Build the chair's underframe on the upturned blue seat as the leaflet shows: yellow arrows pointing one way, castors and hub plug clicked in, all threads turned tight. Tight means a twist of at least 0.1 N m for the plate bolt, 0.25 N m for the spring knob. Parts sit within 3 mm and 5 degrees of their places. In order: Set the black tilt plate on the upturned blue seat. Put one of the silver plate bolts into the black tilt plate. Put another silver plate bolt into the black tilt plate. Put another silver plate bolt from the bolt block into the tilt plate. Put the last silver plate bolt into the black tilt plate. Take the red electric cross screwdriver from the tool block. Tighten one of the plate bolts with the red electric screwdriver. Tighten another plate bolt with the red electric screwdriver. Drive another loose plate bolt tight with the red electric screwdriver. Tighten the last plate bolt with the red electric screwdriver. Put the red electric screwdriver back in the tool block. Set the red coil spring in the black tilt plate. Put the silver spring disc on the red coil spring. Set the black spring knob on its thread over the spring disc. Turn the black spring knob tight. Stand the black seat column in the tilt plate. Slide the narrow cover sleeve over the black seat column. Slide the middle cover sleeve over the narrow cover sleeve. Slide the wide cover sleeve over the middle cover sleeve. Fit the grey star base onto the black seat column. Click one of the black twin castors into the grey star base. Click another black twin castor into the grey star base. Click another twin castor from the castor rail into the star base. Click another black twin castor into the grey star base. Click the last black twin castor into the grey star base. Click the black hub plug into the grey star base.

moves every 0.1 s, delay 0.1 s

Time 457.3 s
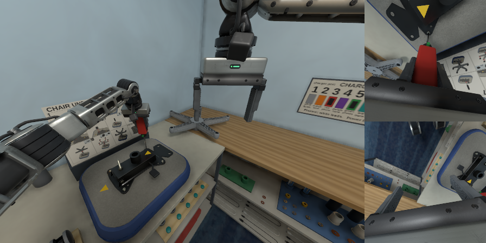C527 R521531311500600500400500503110e582488273 L447574382500594535400500499042e420541298 E502527

hold
L500508500
hold
hold
hold
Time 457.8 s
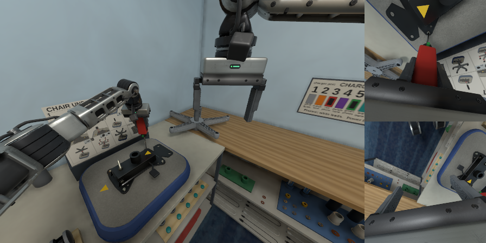C527 R521531311500600500400500503110e582488273 L447575381500593536400500499042e420541298 E502527

hold
hold
hold
hold
L499508501
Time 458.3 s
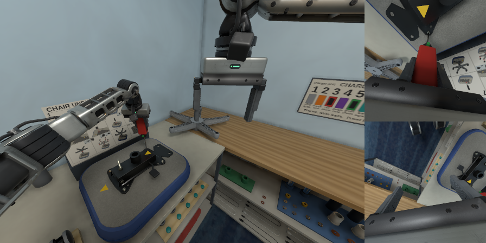C527 R521531311500600500400500503110e582488273 L447575381500593536400500499042e419541298 E502527

hold
hold
hold
hold
L500507500
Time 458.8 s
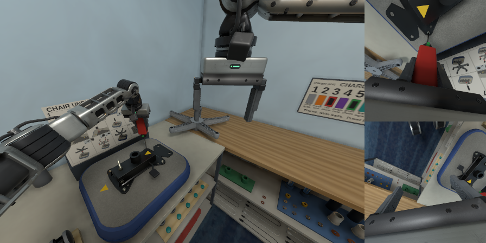C527 R521531311500600500400500503110e582488273 L447575382500594535400500499042e420541298 E502527

hold
hold
hold
L499508500
hold
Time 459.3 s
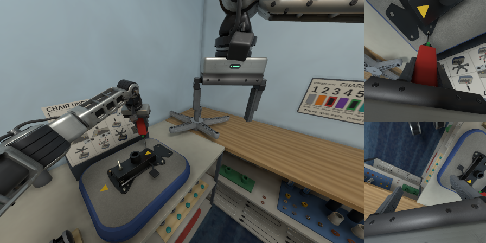C527 R521531311500600500400500503110e582488273 L447575381500593535400500499042e419542298 E502527

L500507501
L500507501
hold
hold
hold
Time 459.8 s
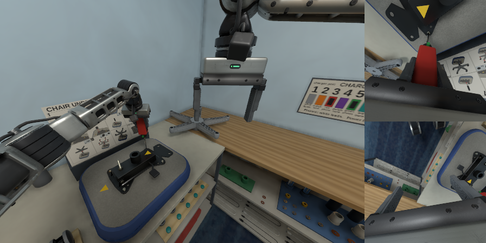C527 R521531311500600500400500503110e582488273 L447575381500594535400500499042e420542298 E502527

L499507500
hold
hold
L500507500
hold
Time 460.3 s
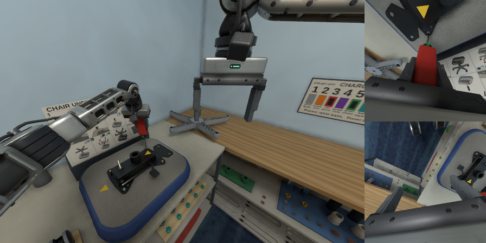C527 R521531311500600500400500503110e582488273 L447575381500593535400500499042e419542298 E502527

hold
hold
L500507501
hold
L500508500
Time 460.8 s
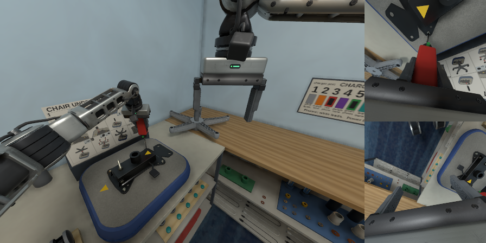C527 R521531311500600500400500503110e582488273 L447576381500594535400500499042e419542298 E502527

hold
hold
hold
hold
hold
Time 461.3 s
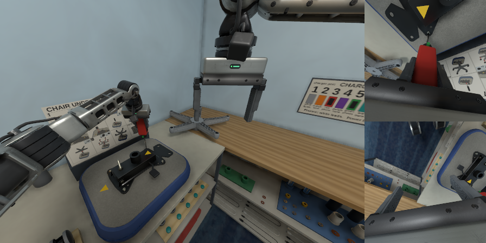C527 R521531311500600500400500503110e582488273 L447576381500593536400500499042e419542298 E502527

hold
hold
hold
L500508501499501500500
hold
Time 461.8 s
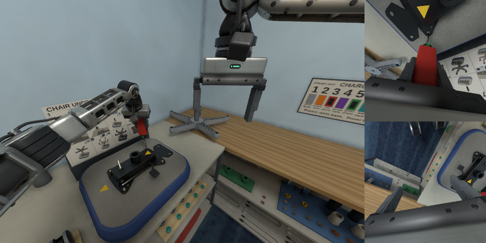C527 R521531311500600500400500503110e582488273 L447576381500593536400500498042e419542298 E502527

hold
L500508500
hold
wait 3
L500506500499499500500
L500505500499496500500
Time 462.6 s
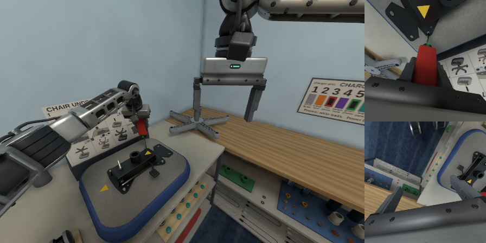C527 R521531311500600500400500503110e582488273 L447576382499594535400500497042e420542298 E502527

L500503500499496500500
L500501500
L500496500
L500492500
L500491499
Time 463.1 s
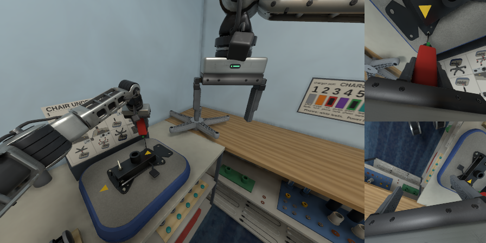C527 R522531311500600500400500503110e582488273 L447576381498594535400501493042e420541298 E502527

hold
hold
hold
L502477501501501500500
L508457501500502500500
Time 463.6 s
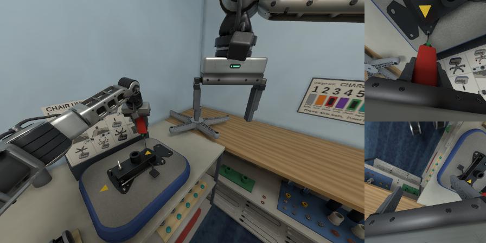C527 R521531311500600500400500503110e582488273 L447574381498594534400500493042e421540298 E502527

L528459499500505500500
L546479494500508501500
L550501483500510501500
L544515471501510500500
L530521463500509499500e481529495
